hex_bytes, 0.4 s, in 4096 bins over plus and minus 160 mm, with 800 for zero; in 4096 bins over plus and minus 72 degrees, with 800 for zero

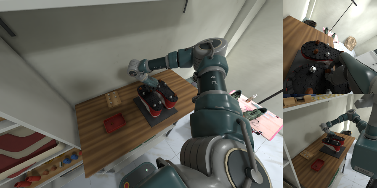R 66 483 453, 1 100 0, 99 -1 11, 3, tips 15 34 125, 16 60 125, 7 45 63, -10 43 56, -22 42 51. Base. Head -30 49. Camera 678, 0 76 65, 100 0 0

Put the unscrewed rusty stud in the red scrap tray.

8058117FA80C8032E1FFF800800800800800800800800800800800800800800800800800800800800
